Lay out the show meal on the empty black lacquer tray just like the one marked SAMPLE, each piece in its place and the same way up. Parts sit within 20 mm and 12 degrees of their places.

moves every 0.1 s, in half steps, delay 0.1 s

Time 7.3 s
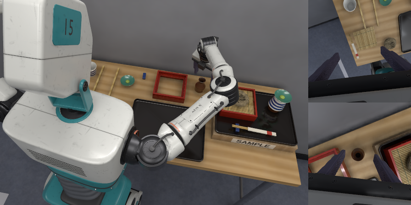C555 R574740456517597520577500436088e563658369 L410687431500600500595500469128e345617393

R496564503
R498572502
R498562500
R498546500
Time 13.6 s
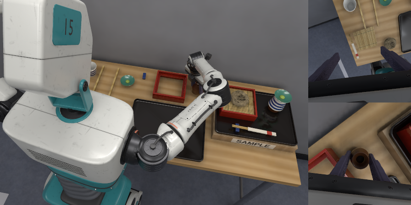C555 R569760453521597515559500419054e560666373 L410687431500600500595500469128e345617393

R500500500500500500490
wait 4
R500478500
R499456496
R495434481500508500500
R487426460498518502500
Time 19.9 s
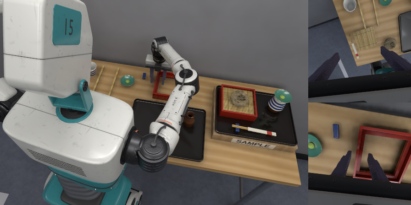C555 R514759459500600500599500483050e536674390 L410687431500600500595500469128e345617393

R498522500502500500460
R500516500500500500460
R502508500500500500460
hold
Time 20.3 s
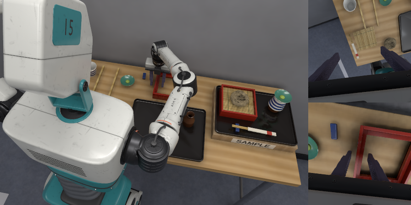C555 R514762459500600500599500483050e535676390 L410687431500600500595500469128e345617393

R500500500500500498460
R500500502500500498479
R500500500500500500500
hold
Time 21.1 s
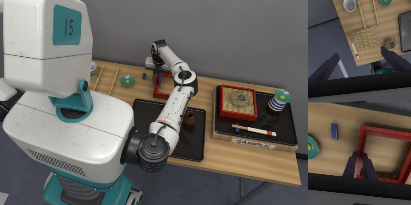C555 R514758459500600500599500483019e537673389 L410687431500600500595500468128e345617393

R473448450e543450479 Le500500500
R461464423e548452474
R449486403
R444498396
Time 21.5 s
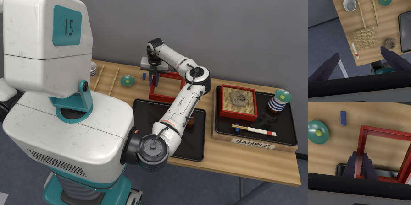C555 R505750443500600501599500483019e547664383 L410687431500600500595500469128e345618393

R444498396
R444498394
R446498398
R452504407
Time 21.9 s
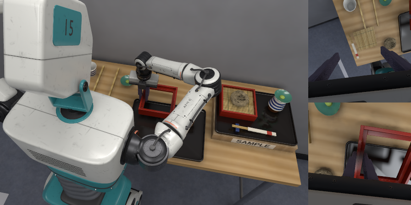C555 R493750421500600501599500483019e552660379 L410687431500600500595500469128e345618393

R461510423e494492503
R474520454
R488528480
R497520492
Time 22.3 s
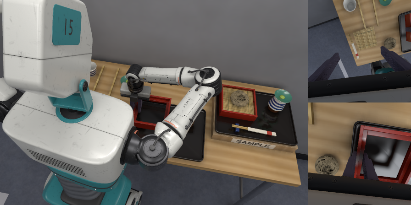C555 R487754409500600500599500483019e552661380 L410687431500600500595500469128e345617393

hold
hold
R500514500
R500530500
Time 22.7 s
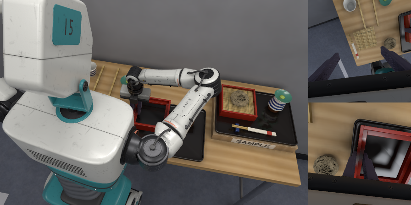C555 R487755409500600500599500483019e552661380 L410687431500600500595500469128e345617393

R500530500
R500522500500502500517
R500512500
hold
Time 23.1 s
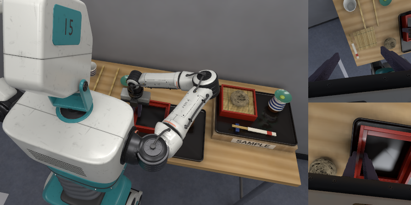C555 R487761409500600500598500482019e551665381 L410687431500600500595500469128e345617393

hold
hold
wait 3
L498500500
L492500503
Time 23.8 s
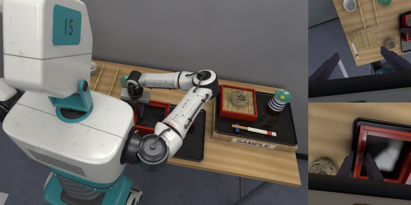C555 R487761409500600500598500482036e551665381 L410687431500600500595500469128e345617393

L481498509504498499500
L466496516506498499500e477510482
L454496518506498499500e469514475
L443498520508498499500e461522472
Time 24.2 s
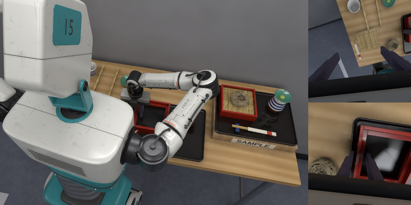C555 R487761409500600500598500482036e551665381 L404687433501600503595500469128e342619391

L435502521510498500500e454532469
L428508520510498500500e452540470
L428514518508500499500e450550470
L432520516508504499500e451558472
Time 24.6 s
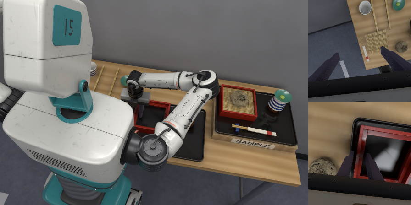C555 R487761409500600500598500482036e551665381 L388688438503599511596500471128e329630383

L435530513508506499500e455566475
L447538513508510499500e461574482
L462544513506514499500e466582494
L478548512506520499500e476584504
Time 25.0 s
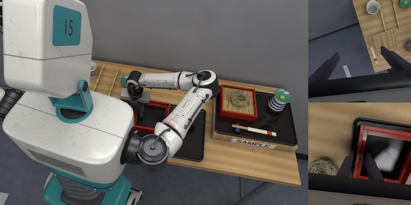C555 R487761409500600500598500482036e551665381 L377695441506599516594500465128e321642379

L494550515506524499500e486584515
L511548516506526501500e496576525
L525544518507530503500e506574535
L540538520509532505500
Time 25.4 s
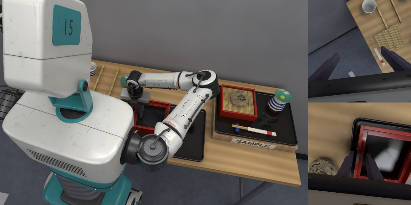C555 R487761409500600500598500482036e551665381 L377706444510598519585501447128e318661382

L548532520511534504500e520566547
L554520521513534506500e523524541
L554510519514532508500e530524548
L554506519512530508500e533526549
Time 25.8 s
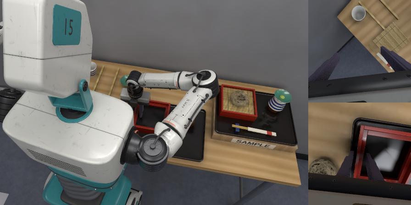C555 R487761409500600500598500482036e551665381 L390712449511596525566512426128e324677396

L550502518512528508500e527518540
L543498513511524506500e524508532
L536496510511518504500e523508527
L528496507509514505500e516506520
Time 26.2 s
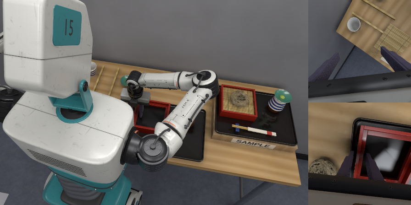C555 R487761409500600500598500482036e551665381 L399712452511595530551520417128e329679403

L517498505505510503500
L509498503
hold
hold
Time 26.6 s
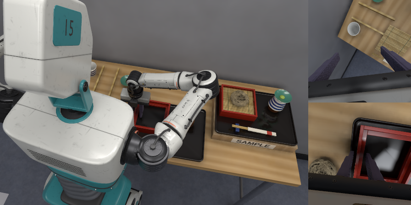C555 R487761409500600500598500482036e551665381 L402711453511594532546524414128e332681406

R500484500
R500466502
R500452502
R500448500
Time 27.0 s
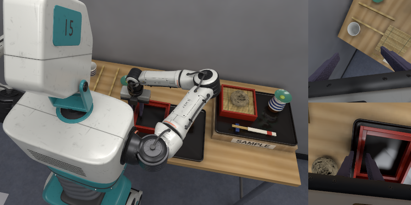C555 R487756409500600500598500482036e551663380 L402711453511594532546524415128e332680406

R500454500
R500466500
R500482500
hold
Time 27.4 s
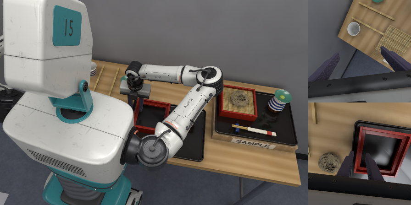C555 R487747409500600500598500482036e553658379 L402711453511594532546524415128e332680406

R500500500
hold
B499500501
B493500511
B482500528
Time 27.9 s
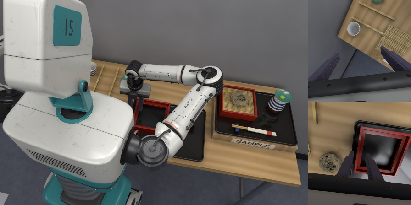C555 R487747409500600500598500483036e552658379 L401711453511594532546524415128e332680406

R496498499 L495498497 B470499544
B464498553
L497498496 B464498552
B471499543
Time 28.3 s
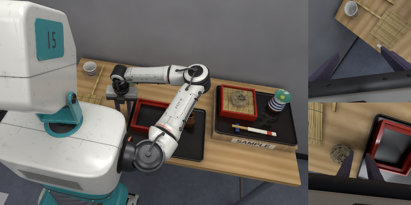C555 R471747401500600500600500496036e542658381 L380711433506594534558524422128e320680381

B483499526
L503502504
R505502503 L505502505
hold
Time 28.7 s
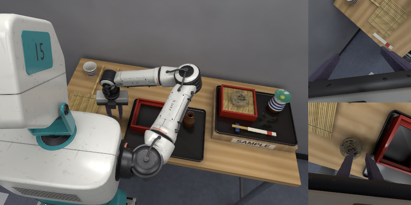C555 R465747397500600500600500503036e534658381 L372711422504594534563524426128e313680361

hold
hold
hold
hold
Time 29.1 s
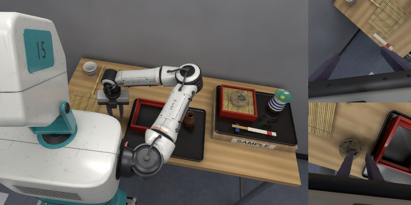C555 R465747397500600500600500503036e535658381 L372711423504594534563524426128e314680362

R484504515502504500464 L512520502497512505460
R465508532504508499500 L525544504493524509460
R448514551506512499500 L538568508490536512460
R436518564506516499500 L548586510486548515460
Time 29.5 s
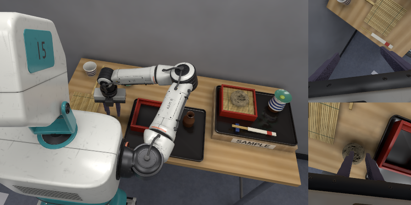C555 R460748402501600502600499499026e531658383 L376718423504595530552524418116e315683365

R432518564508518501500 L554598509484556515460
R435516562510516500500 L558602508484558515460
R449512549508512501500 L556596509486554513460
R463510535506508501500 L548584508487548508460
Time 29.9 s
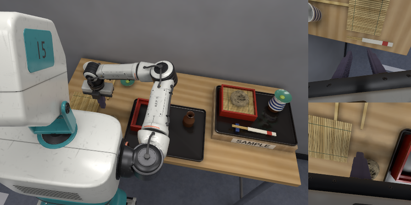C555 R445752416502600507599499485000e511663389 L390742426502599515505514401026e328695376

R481506519504504501500 L537564506491538506474
L525544504494526503500
L512522502498514500500
hold
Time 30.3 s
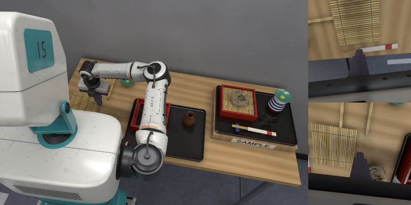C555 R442753419502600508599500484000e509664389 L396753427501600508483508402000e334699379

L500500500500500500500
hold
hold
hold
L500498502
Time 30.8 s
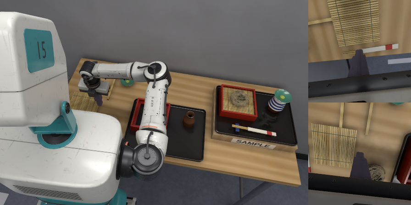C555 R442753419502600509599500484000e509664389 L396753427501600508483508402000e334699379

hold
hold
hold
R500518500 L500518500
R500536502 L500536500
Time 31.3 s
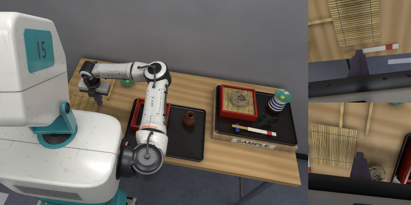C555 R442753419502600509599500484000e509664389 L396753427501600508483508402000e334699380

R500540502 L500540500
R500532500 L498534500
R498526500 L500528500
R498522500 L502522500
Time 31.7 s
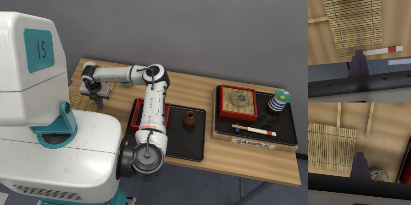C555 R442761419502600508599500484000e508669389 L396761427501600508483508402000e334702378

R496516501 L504514499
R492508499 L508506499
R488502502 L512502498
R490500502 L512500498
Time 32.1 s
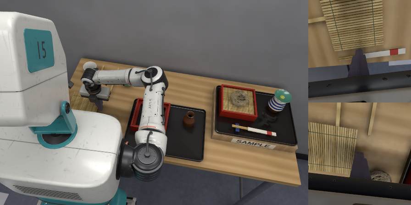C555 R441764419502600508599500484000e506671389 L397764427501600508483508402000e335703378

R494500501
hold
hold
R496478501 L504480499
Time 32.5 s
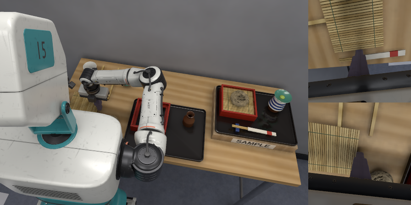C555 R440764420502600508599499483000e505671389 L398764427501600508484508402000e336703378

R496456499 L504456499
R496436499 L504436499
R496426499 L504428499
R496436499 L506436499
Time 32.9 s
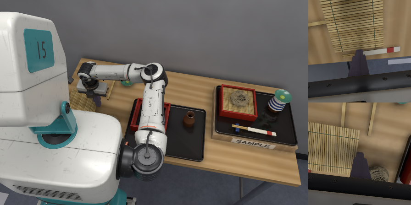C555 R440752419502600509599499483000e507664389 L398752427501600509483509402000e335699381

R496452501e506470497 L506452499
R496474501e502480498 L504474499
hold
R496498499 L504498499
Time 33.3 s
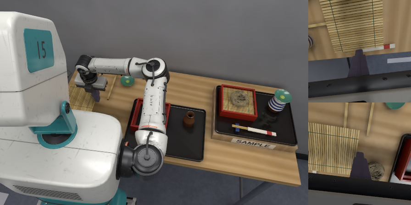C555 R440746419502600509599499483000e507660389 L398746426501600508484508402000e336697382

hold
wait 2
B500500499
B501500497
B501500496
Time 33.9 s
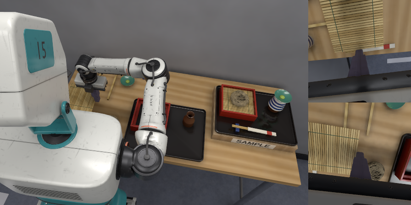C555 R440745419502600508599499483000e508660389 L398745427501600508483508402000e336697383

B501500495
B501500493
B501500491
B501500489
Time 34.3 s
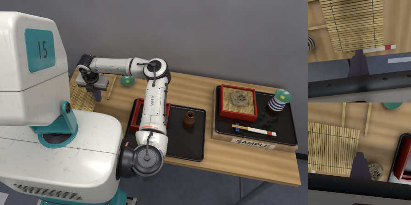C555 R442745420502600508598499482000e509660388 L400745428501600508482508402000e337697384

B501500488
B501500487
R496498501500500502500 B501500487
B502500486
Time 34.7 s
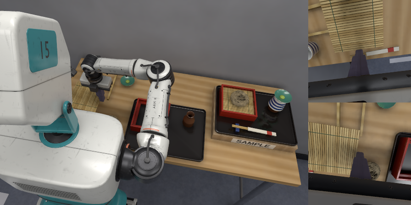C555 R446745420503600508598499478000e512660386 L404745430501600508478508403000e340697389

B502500484
B502500483
B502500484
B502500484
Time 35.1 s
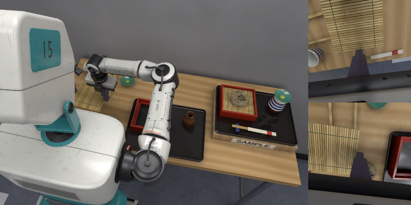C555 R453745421503600508596499473000e517660382 L411745432501600508473508404000e345697395

B501500483
B501500483
B502500483
B502500483
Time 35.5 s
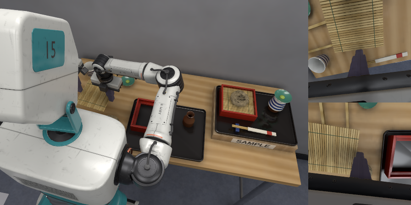C555 R458745420503600508595499468000e520660380 L417745434502600508469508405000e349697400

R496500501 B502500484
B502500485
B502500486
B501500487
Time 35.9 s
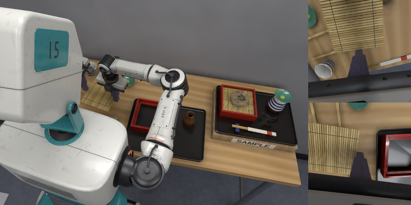C555 R464745420504600508593499463000e523660376 L424745436502600508464508407000e354697405

B501500488
B501500489
B501500490
B501500492
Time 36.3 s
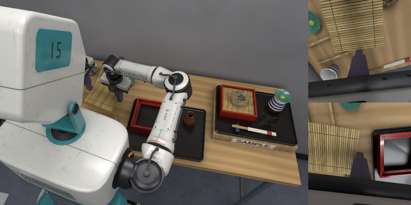C555 R469745420504600508591499460000e527660373 L429745437503600508460508409000e359697409

B501500493
B501500495
B500500497
hold
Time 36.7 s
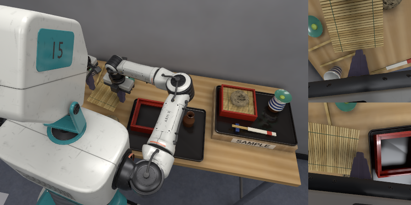C555 R471745420504600508591499458000e528660372 L432745437503600508458508409000e360697411

B500500499
B500500498
B501500496
B501500495
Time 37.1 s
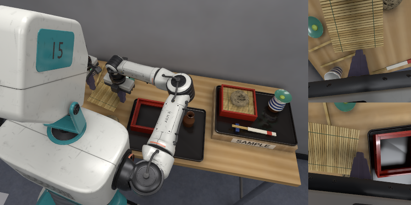C555 R471745419504600508590499457000e528660372 L432745437503600508458508410000e361697412

B501500493
B501500492
B501500490
B501500489
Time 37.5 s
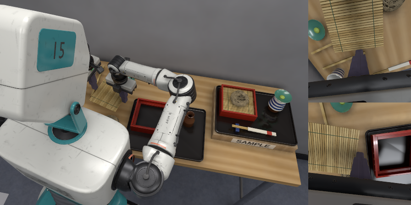C555 R474745419504600507589499455000e530660370 L436745438503600508456508411000e364697414

B501500488
B501500487
B502500485
B502500484
